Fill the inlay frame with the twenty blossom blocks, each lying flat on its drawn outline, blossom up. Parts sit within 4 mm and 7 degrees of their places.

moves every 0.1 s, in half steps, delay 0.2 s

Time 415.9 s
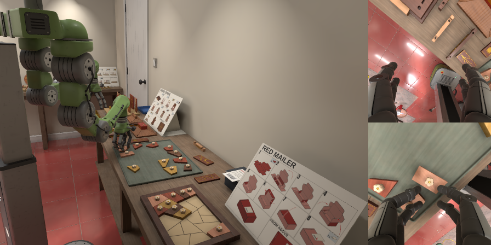C518 R420647582500600500460500408031t518476647i518524647m482524647r482477646e409597506 L357609660500600500590500456126t518574647i518426647m482426647r482574647e343567588

R508498494500502500500
hold
hold
R500500498
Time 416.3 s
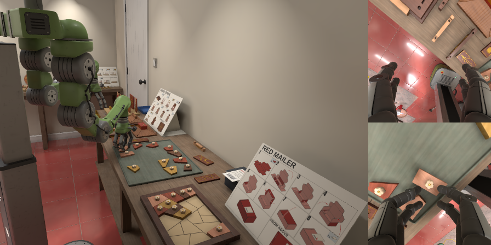C518 R422647581500600500458500409031t518476647i518524647m482524647r482477646e409597506 L357609660500600500590500456126t518574647i518426647m482426647r482574647e343567588

hold
R500500498
R500508498
R500518498
R500522496
R500518496t500503500i500497500m500497500r500502500
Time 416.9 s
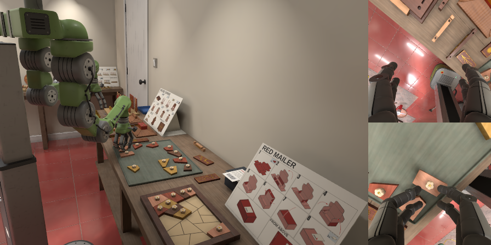C518 R422649581500600500458500409031t518476647i518524647m482524647r482477646e409598506 L357609660500600500590500456126t518574647i518426647m482426647r482574647e343567588

R500512498t500509500i500491500m500492500r500508500
R500506498t500502499i500497499m500498499r500502499
R500502498t500505499i500492498m500492498r500508498
Rt500503500i500496500m500497500r500503500
